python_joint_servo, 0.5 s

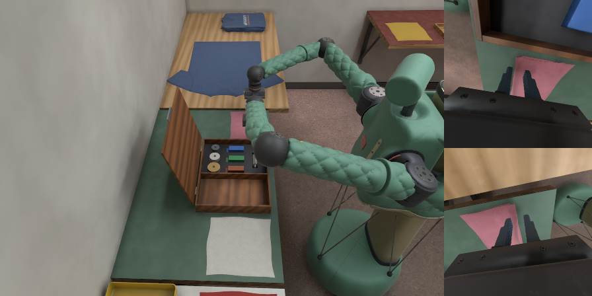R joints 91 80 -89 119 -83 86 -54, 619 -455 41, 0 14 -99, -100 -5 0, 25. L joints 111 5 -111 102 -72 59 -2, 626 -253 42, -1 -16 -99, 100 -4 0, 24. Torso joints 494. Base. Camera 689 1014 1189, 6 -71 -70, -100 -5 -3
right.servo_j([1.581, 1.392, -1.561, 2.082, -1.455, 1.497, -0.935])
right.gripper.move(0.025)
left.servo_j([1.938, 0.084, -1.932, 1.776, -1.256, 1.032, -0.043])
left.gripper.move(0.024)
torso.move(0.494)
base.move(0.000, 0.000, 0.000)

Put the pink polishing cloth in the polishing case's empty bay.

right.servo_j([1.589, 1.350, -1.536, 2.167, -1.524, 1.598, -1.320])
right.gripper.move(0.046)
left.servo_j([1.808, 0.065, -1.813, 1.570, -1.172, 1.178, -0.765])
left.gripper.move(0.042)
